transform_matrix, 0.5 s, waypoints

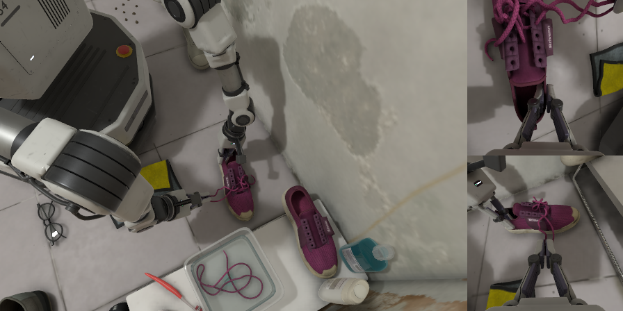R 536 -152 107, 49 57 -66, 59 -78 -23, 2. L 541 3 60, -12 -31 -94, -85 -46 26, 4. Camera 648 -360 947, -8 40 -91, 95 32 5
right matrix: 0.642 0.587 0.493 0.536 0.276 -0.777 0.566 -0.152 0.716 -0.227 -0.661 0.107; gripper: 0.002
left matrix: 0.516 -0.848 -0.123 0.541 -0.831 -0.461 -0.310 0.003 0.206 0.262 -0.943 0.060; gripper: 0.004

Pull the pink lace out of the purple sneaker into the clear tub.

right matrix: 0.642 0.588 0.493 0.537 0.276 -0.777 0.566 -0.152 0.715 -0.227 -0.661 0.107; gripper: 0.020
left matrix: 0.517 -0.847 -0.122 0.540 -0.829 -0.461 -0.315 0.002 0.211 0.264 -0.941 0.058; gripper: 0.000
